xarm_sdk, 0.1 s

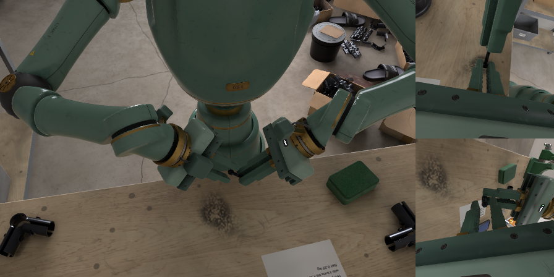R 453 -90 162, -1 70 -71, -39 66 65, 19. L 453 -54 136, 1 -75 -66, -100 -1 -1, 8. Camera 832 -185 759, -61 10 -79, 16 99 -1
right.set_servo_cartesian([453.5, -90.0, 162.2, 137.9, 15.5, -162.8])
right.set_gripper_position(148)
left.set_servo_cartesian([453.3, -54.2, 135.6, -179.1, -48.8, -90.2])
left.set_gripper_position(64)

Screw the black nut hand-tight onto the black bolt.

right.set_servo_cartesian([453.1, -89.9, 161.7, 142.9, 26.2, -149.0])
right.set_gripper_position(2)
left.set_servo_cartesian([453.1, -54.2, 135.7, -179.1, -48.8, -90.2])
left.set_gripper_position(4)
